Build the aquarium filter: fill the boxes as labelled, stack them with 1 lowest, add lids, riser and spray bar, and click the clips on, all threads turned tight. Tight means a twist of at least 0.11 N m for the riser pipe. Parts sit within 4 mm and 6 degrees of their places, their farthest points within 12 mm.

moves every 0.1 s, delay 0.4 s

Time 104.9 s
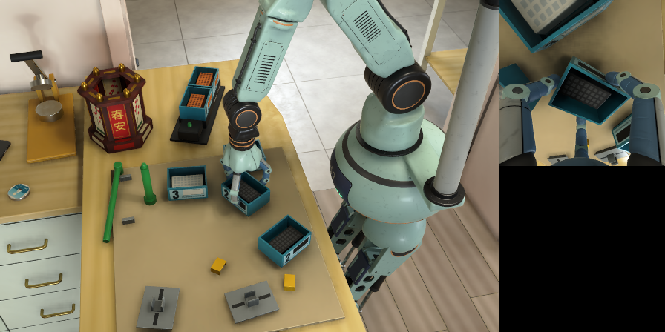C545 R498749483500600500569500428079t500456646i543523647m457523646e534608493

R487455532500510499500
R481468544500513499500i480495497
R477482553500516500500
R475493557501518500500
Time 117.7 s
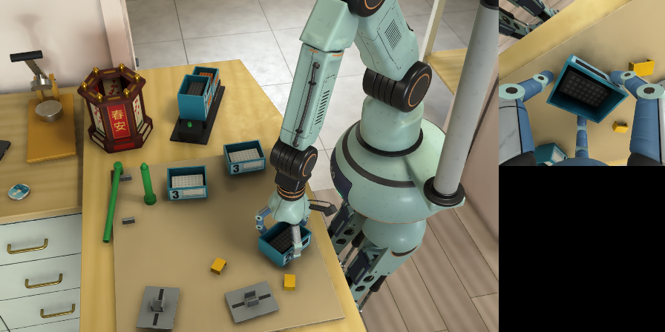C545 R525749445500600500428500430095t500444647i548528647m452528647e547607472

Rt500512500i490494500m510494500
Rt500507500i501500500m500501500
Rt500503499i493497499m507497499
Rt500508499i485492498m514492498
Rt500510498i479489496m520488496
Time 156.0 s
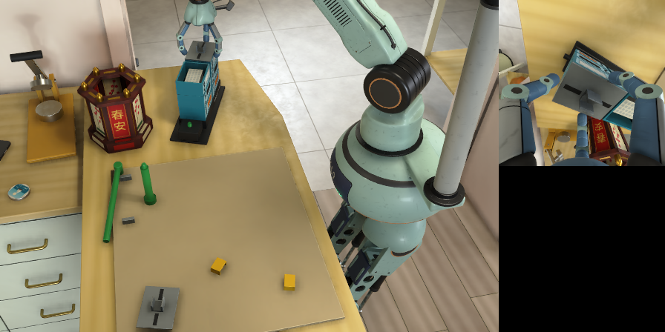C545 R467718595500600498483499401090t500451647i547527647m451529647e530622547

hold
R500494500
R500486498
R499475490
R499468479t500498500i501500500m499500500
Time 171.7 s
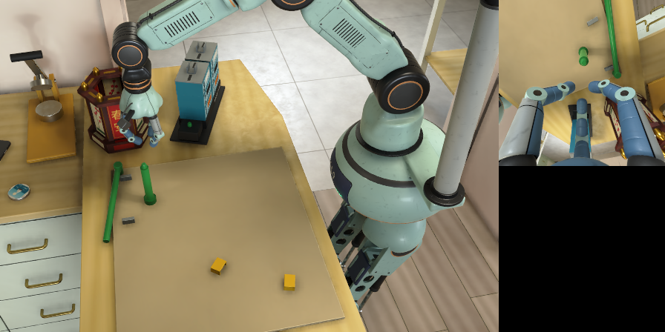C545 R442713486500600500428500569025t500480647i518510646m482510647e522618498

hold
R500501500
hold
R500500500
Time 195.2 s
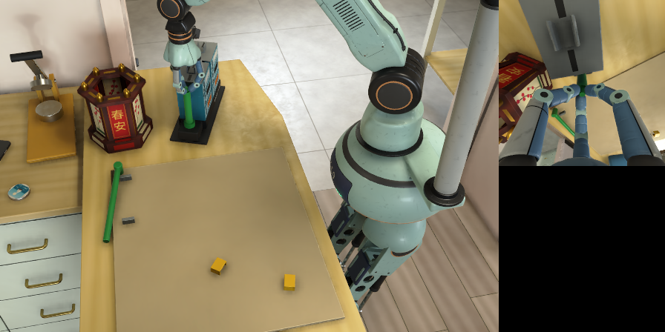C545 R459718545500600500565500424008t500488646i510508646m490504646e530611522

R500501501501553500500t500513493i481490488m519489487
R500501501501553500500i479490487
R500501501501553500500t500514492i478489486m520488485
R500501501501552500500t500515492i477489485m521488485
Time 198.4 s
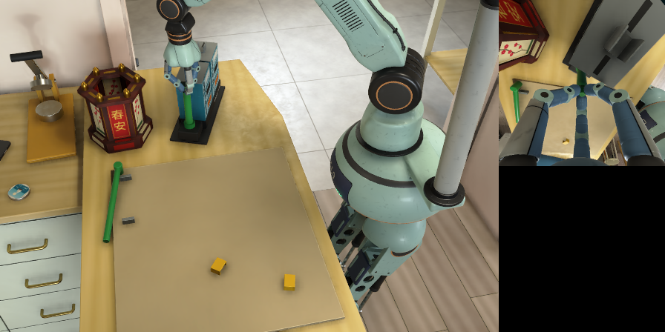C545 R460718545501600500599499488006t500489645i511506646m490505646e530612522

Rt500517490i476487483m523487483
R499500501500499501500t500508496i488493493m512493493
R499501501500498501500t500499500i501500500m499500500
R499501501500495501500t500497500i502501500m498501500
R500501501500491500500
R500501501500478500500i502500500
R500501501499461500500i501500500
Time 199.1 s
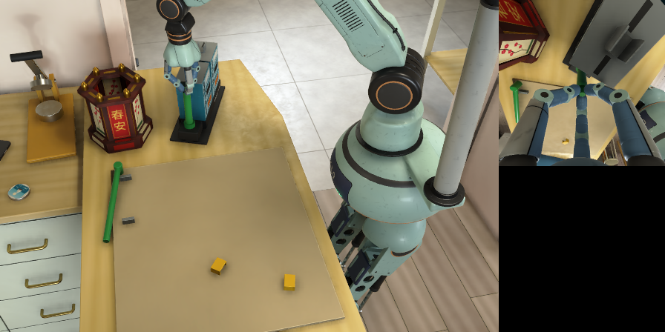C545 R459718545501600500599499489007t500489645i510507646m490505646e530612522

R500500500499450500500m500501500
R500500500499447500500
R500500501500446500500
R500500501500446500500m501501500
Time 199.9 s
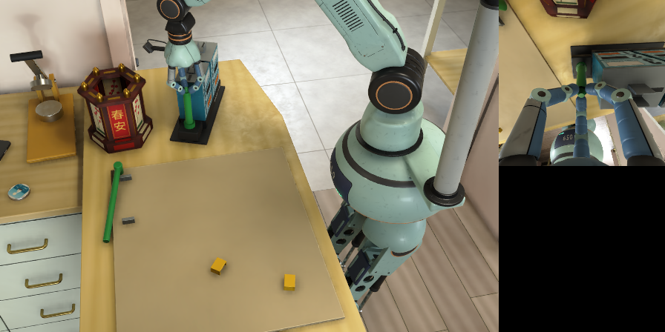C545 R459718545500600500558499581013t500486645i513508646m487506646e530612522

R500500500499447500500
R500500500500447500500m501499500
R500500500500447500500m500499500
R500500500499446500500
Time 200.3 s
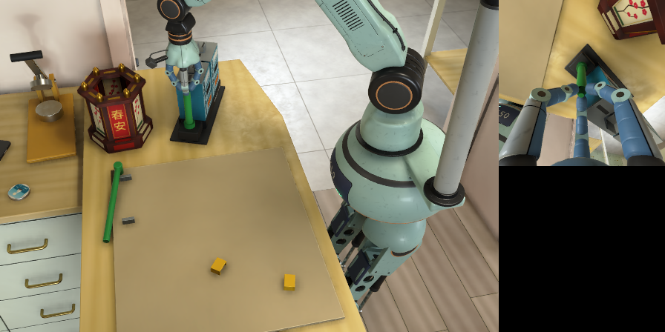C545 R459718545500600500480500598013t500486645i513508646m488507646e530611522

R500500500499445500500
R500500500500446500500
R499500500500446500500
R499500500500447499500m500501500
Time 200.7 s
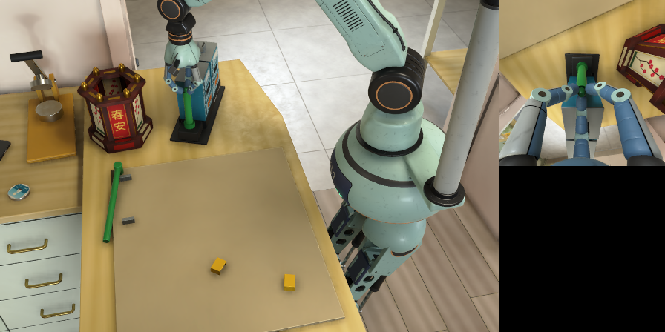C545 R459718545500600500416500553012t500486646i513508646m488506646e530611522

R500500500499446499500
R500500500499447500500
R500500500499447500500t500501499
R500500500500446500500
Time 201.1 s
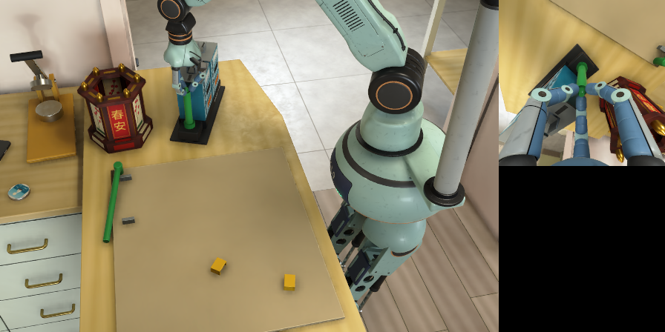C545 R459718545500600500403500475012t500486646i513508646m488506646e530611522

R500501500500446500500
R500500500499446500500t500498502i500500501
R500500500499447500500t500501502i497498501m504498501
R500500500500446500500t500502501
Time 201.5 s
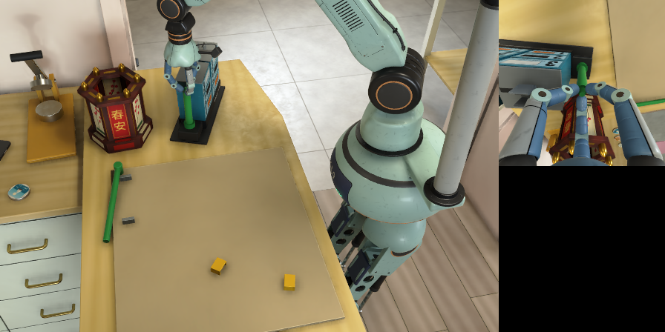C545 R459718545501600500451500413012t500487645i513508646m488507646e530612522

R500500500500457500500t500505500i500499500m502499500
R500501500500473500500t500505500i501499499m500502499
R500502501500486500500t500505497i492494495m509497495
R501501500500494500500t500512493i481488489m519491489
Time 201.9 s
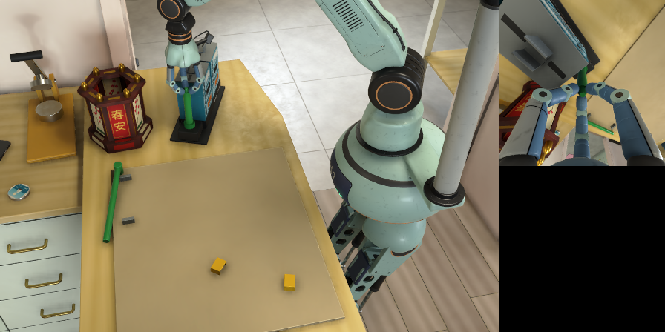C545 R459718545500600500530500405011t500486647i512508647m488506647e530612522

R501501500t500518488i473483481m528485481
R500501500500500500500t500519488i473484481m528486480
hold
hold
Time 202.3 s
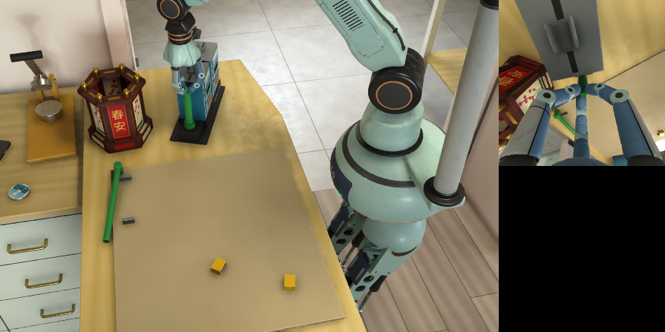C545 R459718545500600500563500422008t500490646i511508647m489505646e530611522

R500501501500505500500i473485480
R500501501501525500500m528487479
R500501501501545500500
R500501500501553500500
R500501500501554500500
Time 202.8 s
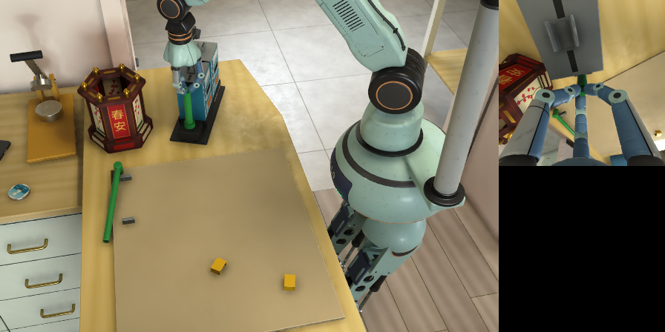C545 R459718545500600500563500423006t500490646i511506647m489504647e530611522

R500500500501554500500
R500501500501554500500i473486481
R500500500501553500500
R500500500501554500500
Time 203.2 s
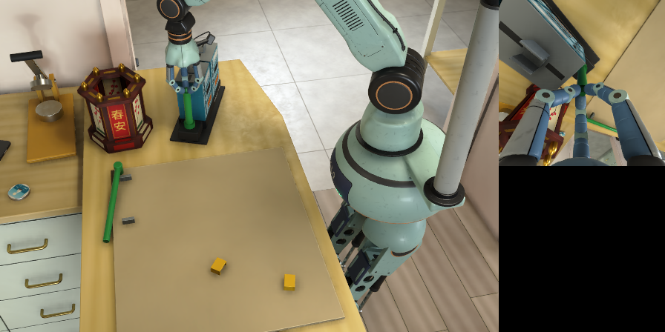C545 R459718545500600500503500400006t500490646i511506647m490504647e530611522

R500500500501554500500
R500501500501553500500
R499501500501554500500i472487481m529488480
R499501500501554499500
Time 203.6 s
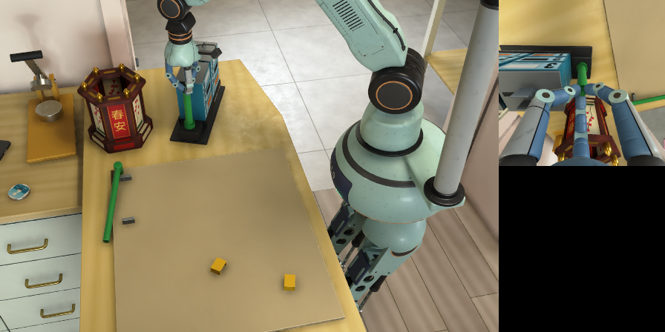C545 R459718545500600500430500429006t500490646i511506647m490504647e530611522

R499501500501554499500
R499501500501554500500
R499501500501554500500
R499501500500554500500
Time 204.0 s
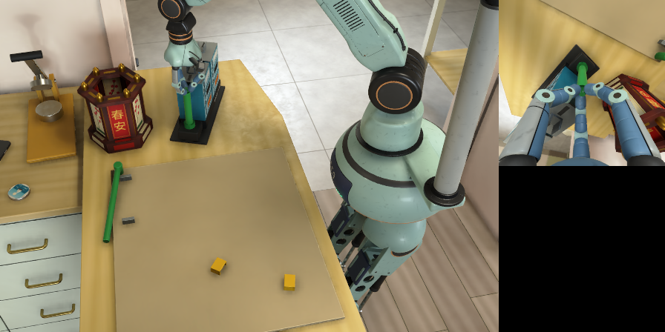C545 R459718545500600500400500503006t500490646i511506647m490504647e530611522

R499501500500553500500
R499501500500551500500
R499501501500540500500
R499500501500528500500
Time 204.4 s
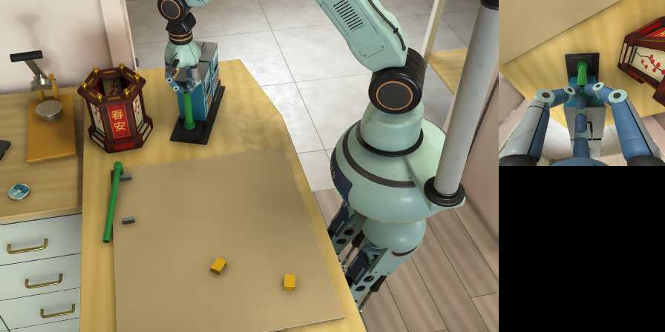C545 R460718545500600500433500574006t500489646i510506647m490503647e530611522

R499501501500522500500i472489481m529488479
R499501501500521500500
R499501501500522500500
R499500501500522500500i470491480m527486479
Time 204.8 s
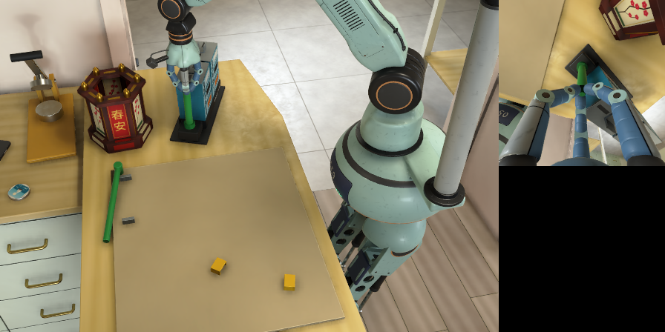C545 R460718545500600500493500600006t500489646i511506647m490504647e530611522

R499501501500521500500
R499501501500520500500
R499501501500515500500i469493480m526484479
R499501501500509500500
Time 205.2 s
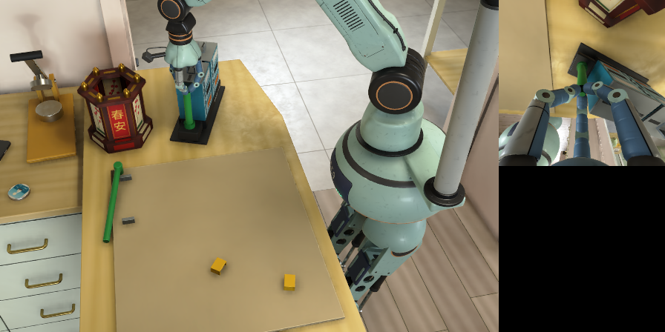C545 R460718545500600500526500597006t500490646i512504647m491506647e530611522

R500500500500498500500i468495480m525482479
hold
Ri467495479m525481478
hold
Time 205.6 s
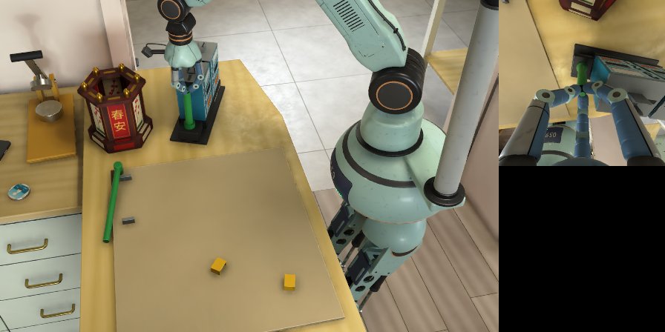C545 R460718545500600501550499587006t500490646i512504647m492507647e530611522

Ri467496480m524480479
Rt500514492i475493485m519485485
R499500501501496500500t500505498i491499496m507494496
R499500500504491500500t500499500i501500500m499501500
R499501500508482500500t500497500i503502500m497502500
R498501500511475499500t500495500i505502500m496504500
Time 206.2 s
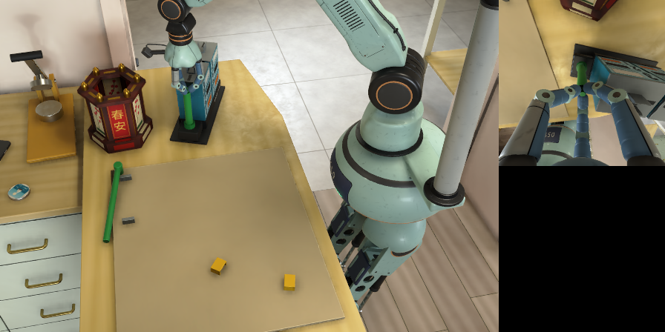C545 R460718545500600501547499588006t500490646i512505647m492507647e530611522

R498501500513472498500t500488499i509506499m489507499
R499501499513472497500t500487500i507505500m490505499
R500501499510479497500t500488500i504504500m493502500
R500501499506487497500t500498500m498500500
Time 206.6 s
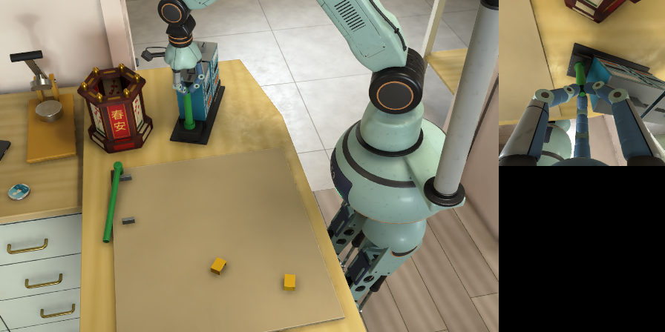C545 R460718545500600508533493594010t500488646i513505647m489507647e530610520

R500502499503494498500t500502500
R500504500t500504501
R500506501
R500506500t500504500i494497500m505497500
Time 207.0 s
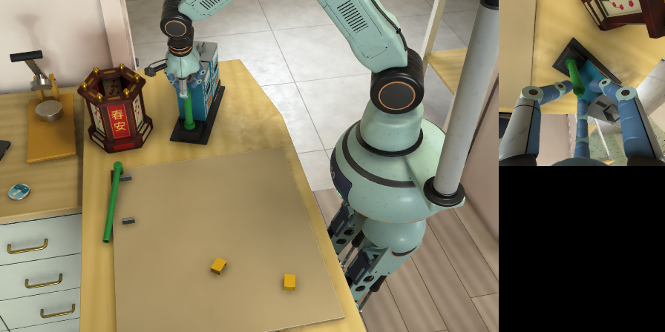C545 R459719545497597525495475597032t500474646i520510647m480512646e531609516

R500503500t500507500m506496500
Rt500509497i489494495m510494496
Rt500501500i496498500m503498500
Rt500499500i497498501m499500501
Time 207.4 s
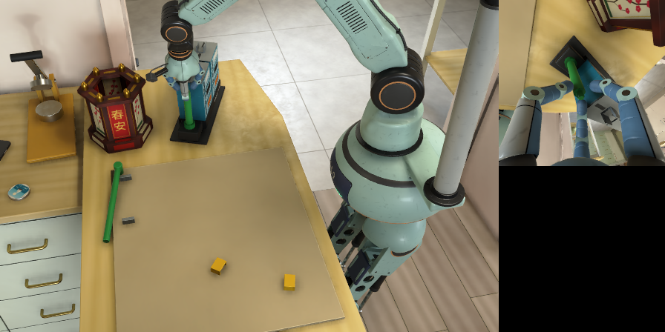C545 R459720545497596527489473596030t500477647i520511647m480512646e530610515

Rt500509497i493496497m509494496
Rt500521489i478488484m524486484
Rt500528484i472484475m531482475
Rt500522488i478487483m525485482
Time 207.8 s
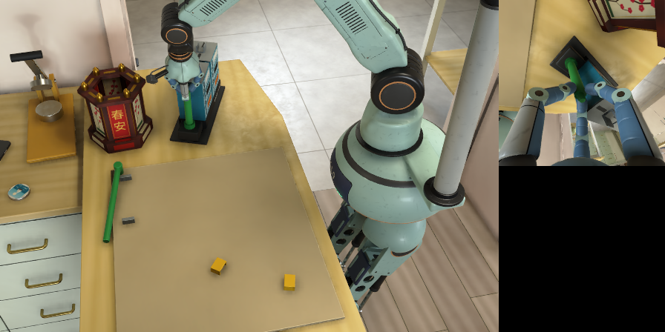C545 R459721545497596527489473596018t500481646i512507645m485509646e530610515

Rm525485482
Rt500523486i476485480m528483478
Rt500521489i479487484m525485482
Rt500523487i476485481m528483478
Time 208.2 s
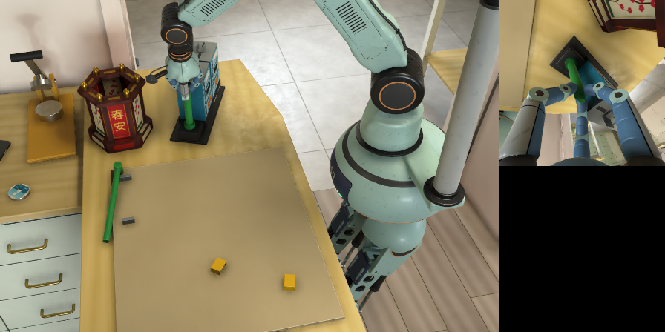C545 R459721545497596527489473596013t500483646i510506645m486508646e530610515

R500499500500501500500t500527483i472483475m532481472
R500499500500507500500t500529482i470482473m534480470
R500499500501513500500t500526484i473483476m531481473
R500499500501514500500t500521489i479487484m525484481
R499499500501514500500t500520489i478489484m523483482
R499499500500513500500t500523487i474487481m525481479
R499499500500512500500t500526485i470486477m528478475
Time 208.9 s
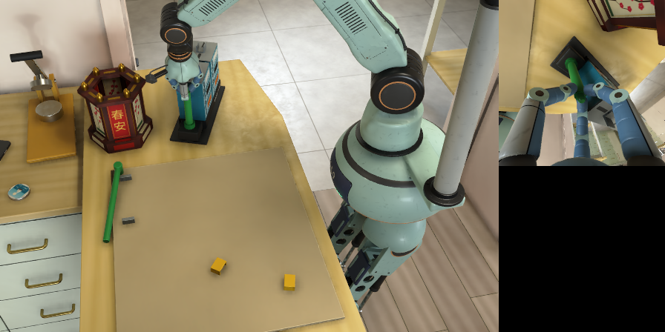C545 R459721545499596526493474596013t500484645i510506645m487509645e529611515

R499499500501511500500t500528482i467485473m530476471
R499499500501510500500i467486473m529476471
R499499500501507501500
R499499500500504501500m528475471
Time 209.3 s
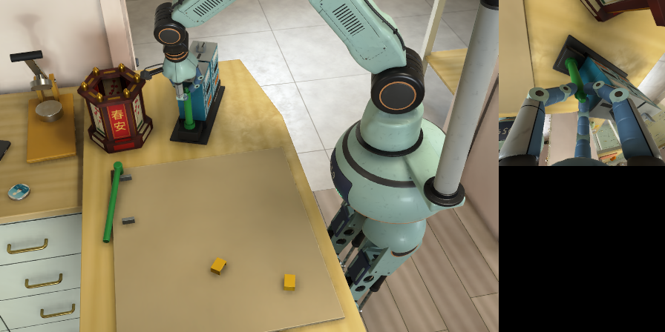C545 R459721545504596526513473595014t500483645i512504645m489511645e527613515

R499499500500504500500
R499499500501504500500
R498499500501503500500i466487473m528474471
R499499500500503500500
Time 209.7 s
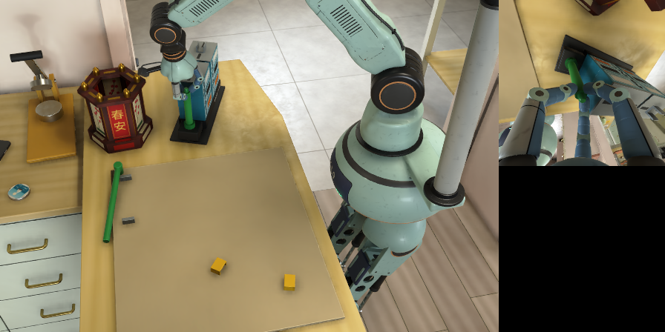C545 R459721545508596526526473593013t500484645i512504645m490511645e526614516

R499499500500504500500
R499499500501504500500i466488473m527473470
R499499500501504500500
R499499500500503500500
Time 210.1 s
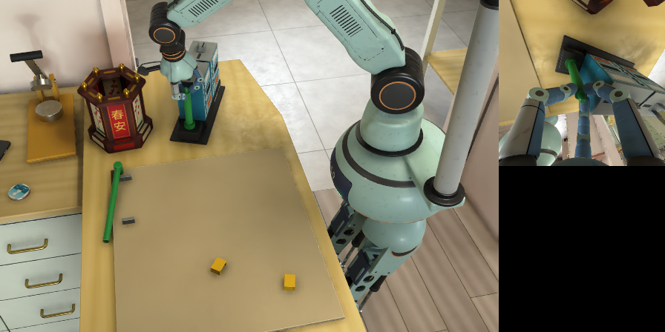C545 R459721545509596525530473591013t500484645i512504645m490511645e525614516

R500500500500500500500t501528483i466489474m527472470
hold
hold
Rt501528483i466490474m527471470
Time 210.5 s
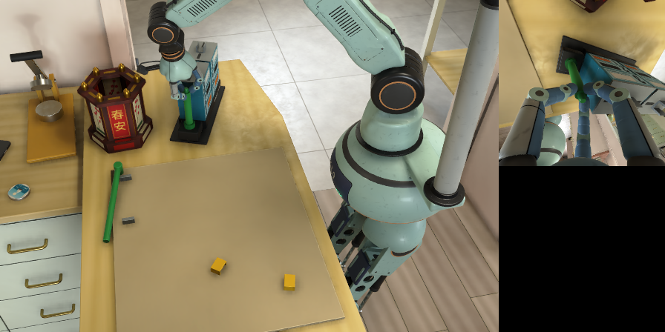C545 R459721545510596525535473590013t500484645i512504645m490511645e525615516

hold
Rt501523487i471489479m525475475
R500500500500499500500t500509496i488497494m510490493
R500500500500497500500t500499500i501500500m499500500
R500500500501494500500t500497500i502501500m497501500
R499500500501492500500t500495500i503502500m496502500
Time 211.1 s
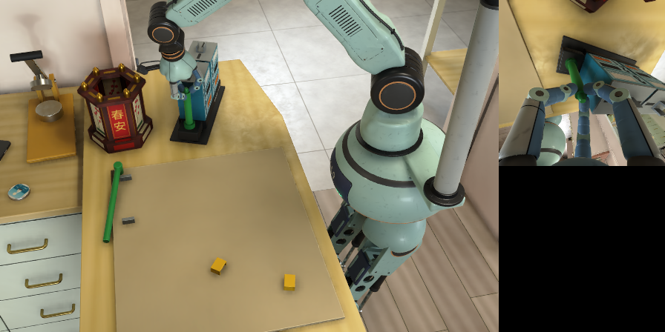C545 R459721545510596525534474590013t500484645i512504645m490511645e525615516

R499500500500491500500t500494500i506505500m493501500
R500500500500491499500t500495501i506506501m492501501
R501500500500493499500t500498501m494500501
R500500500500495500500m497499501
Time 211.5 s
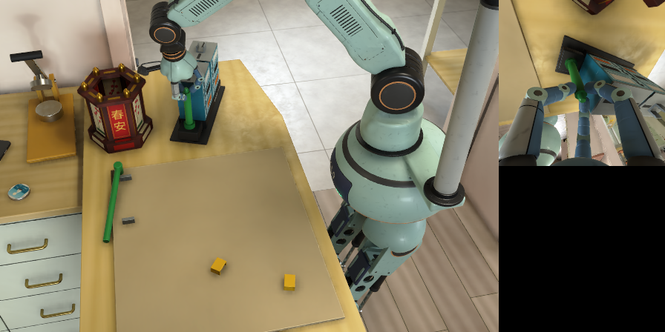C545 R459721545508596526528473592019t500481646i514505645m487512646e525614516

hold
R500499500500499500500i501501501
hold
hold
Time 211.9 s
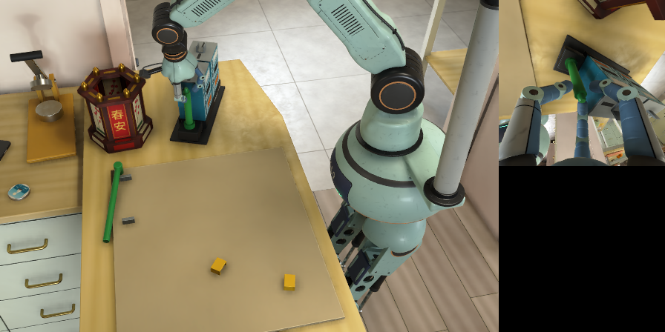C545 R459721545505596526516473595031t500476646i520511646m480513646e526613516

R500495500
R500487501
R500476503498500501500
R501469507496500501500t500494500i505503500m495503500
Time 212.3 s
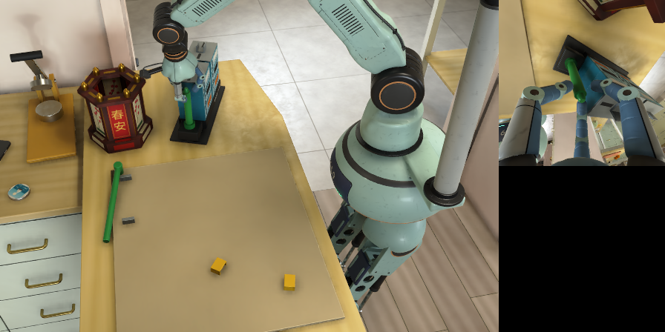C545 R459721545505596527515473595032t500476647i521512647m479512647e527613515

R502470517492500501500t500492500i506504500m493504500
R503478526488500501500
R503488530487501502500i503502500
R503497528487501503500
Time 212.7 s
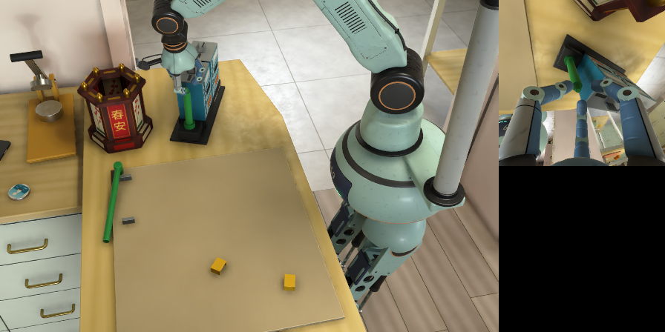C545 R459714546504597525515475596032t500476647i521512647m479512647e529611516

R502505519491500502500
R501508510495500500500
R501506504
R500502501
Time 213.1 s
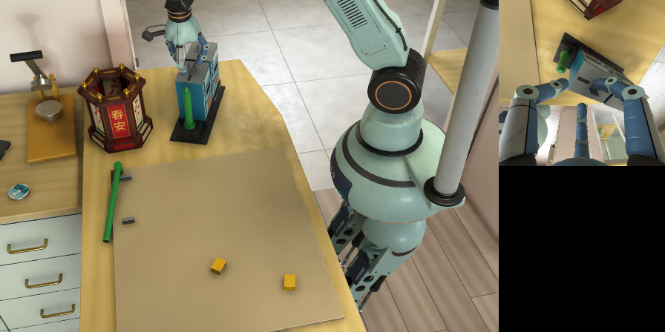C545 R460706556501600508516492598047t500468647i527516647m473516647e534609522

hold
hold
hold
R501501494
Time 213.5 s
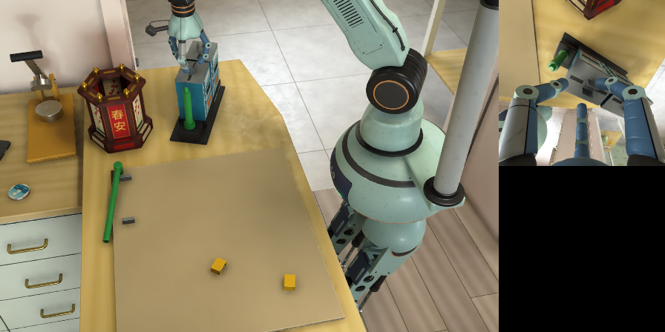C545 R461708560501600501516499599047t500468647i527516647m472516647e533611527

R503503489
R503508489
R502512491
R501514496
R501512499
R502506501
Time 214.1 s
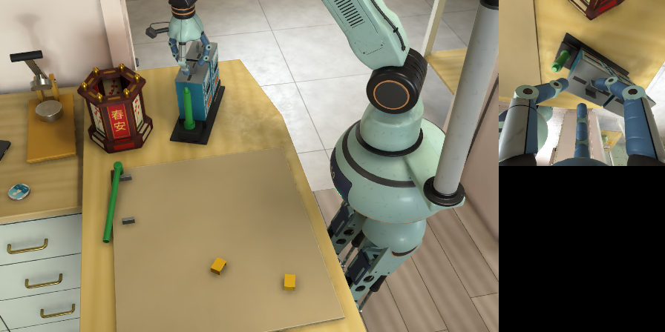C545 R461708558500600501516499599047t500468647i527516647m472516647e533610526

R502502502
R503500502
R503500502
R502500502
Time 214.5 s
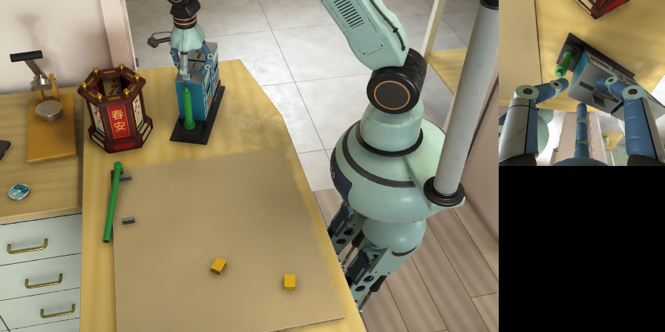C545 R462714556501600501516499599047t500468647i527516647m472516647e532611526

R502500502
hold
hold
R499498499
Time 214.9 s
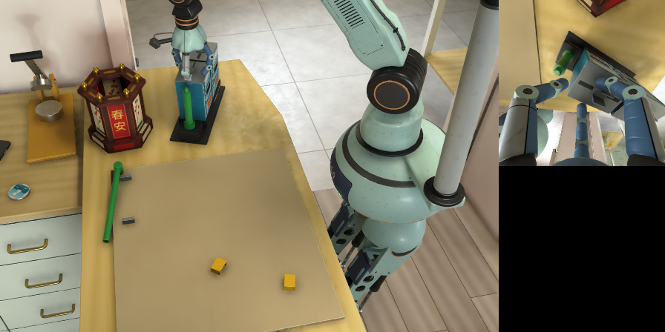C545 R463714556500600501516499599047t500468647i527516647m472516647e532610526

R498495499
R498491499
R499487499
R499488499
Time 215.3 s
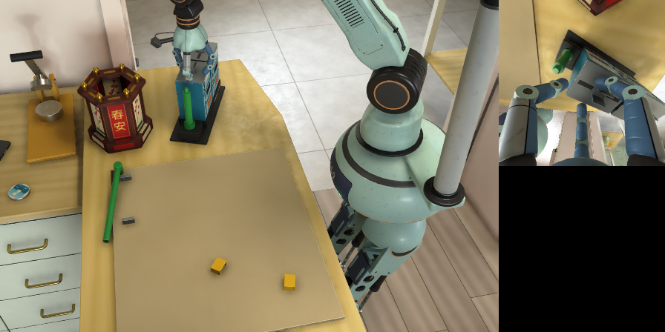C545 R463714557501600501516499599047t500468647i527516647m472516647e533610526

R499491499
R499495500
hold
hold
